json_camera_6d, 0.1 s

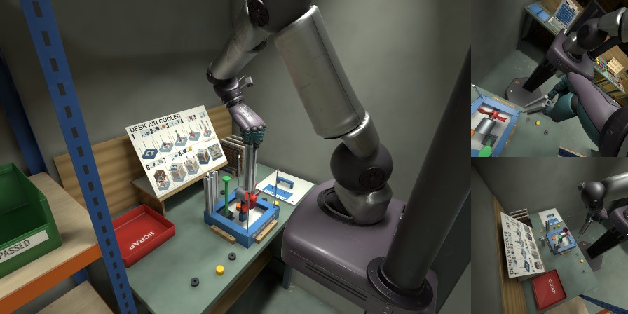R 50 -30 772, -1 86 51, 76 34 -56, 4, tips 15 31 125, 16 55 126, 6 45 63, -10 43 56, -22 42 51. Base. Camera 735, 1 -89 -46
{"arm": {"position": [0.050, -0.030, 0.772], "rotation": [0.653, -0.380, 0.655, 0.757, 0.336, -0.560], "gripper": 0.004, "thumb": [0.015, 0.031, 0.125], "index": [0.016, 0.055, 0.126], "middle": [0.006, 0.045, 0.063], "ring": [-0.010, 0.043, 0.056], "little": [-0.022, 0.042, 0.051]}, "base": [0.000, 0.000, 0.000]}

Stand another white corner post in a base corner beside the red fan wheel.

{"arm": {"position": [0.049, -0.024, 0.774], "rotation": [0.652, -0.381, 0.655, 0.758, 0.335, -0.560], "gripper": 0.000, "thumb": [0.016, 0.043, 0.121], "index": [0.018, 0.043, 0.121], "middle": [0.006, 0.044, 0.064], "ring": [-0.010, 0.042, 0.056], "little": [-0.021, 0.042, 0.051]}, "base": [0.000, 0.000, 0.000]}
